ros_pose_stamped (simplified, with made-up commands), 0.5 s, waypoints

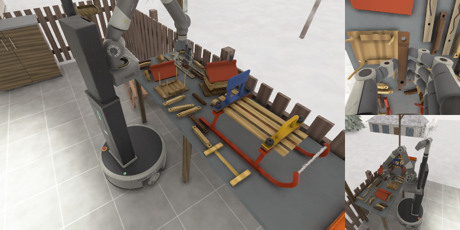R 507 -119 190, 3 -1 -100, 96 -27 4, 17, tips 0 -20 175, 30 20 178, 0 20 178, -30 21 178. Base. Camera -408 -986 867, 49 53 -69, 72 -69 -2
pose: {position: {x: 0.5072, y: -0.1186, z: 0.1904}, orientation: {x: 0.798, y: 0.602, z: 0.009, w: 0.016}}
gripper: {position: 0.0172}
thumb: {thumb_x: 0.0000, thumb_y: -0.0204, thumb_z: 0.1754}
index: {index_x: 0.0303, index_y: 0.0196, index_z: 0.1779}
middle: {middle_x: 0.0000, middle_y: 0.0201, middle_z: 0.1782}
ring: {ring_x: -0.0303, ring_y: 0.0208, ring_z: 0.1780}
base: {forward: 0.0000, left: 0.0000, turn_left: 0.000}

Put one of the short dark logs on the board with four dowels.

pose: {position: {x: 0.4734, y: -0.1294, z: 0.1968}, orientation: {x: 0.783, y: 0.621, z: 0.010, w: 0.016}}
gripper: {position: 0.0028}
thumb: {thumb_x: 0.0000, thumb_y: 0.0026, thumb_z: 0.1653}
index: {index_x: 0.0303, index_y: 0.0068, index_z: 0.1732}
middle: {middle_x: 0.0000, middle_y: 0.0061, middle_z: 0.1733}
ring: {ring_x: -0.0303, ring_y: 0.0088, ring_z: 0.1740}
